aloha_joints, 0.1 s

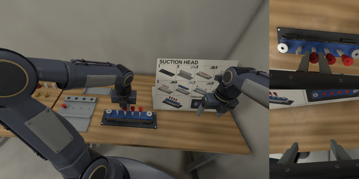R joints -24 20 -15 98 -16 67 -1, 441 -183 141, 0 0 -100, 30 -95 0, 79. L joints -9 9 3 119 -24 59 42, 355 197 102, 0 0 -100, 29 -96 0, 21. Torso joints 446. Base. Camera 46 28 632, 63 24 -74, 36 -93 0
[-0.154, 0.155, 0.045, 2.072, -0.415, 1.027, 0.727, 0.19, -0.423, 0.343, -0.259, 1.713, -0.281, 1.172, -0.010, 0.72, 0.446, 0.000, 0.000, 0.000]

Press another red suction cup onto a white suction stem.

[-0.153, 0.156, 0.045, 2.073, -0.414, 1.025, 0.726, 0.32, -0.423, 0.343, -0.260, 1.713, -0.281, 1.172, -0.010, 0.72, 0.446, 0.000, 0.000, 0.000]
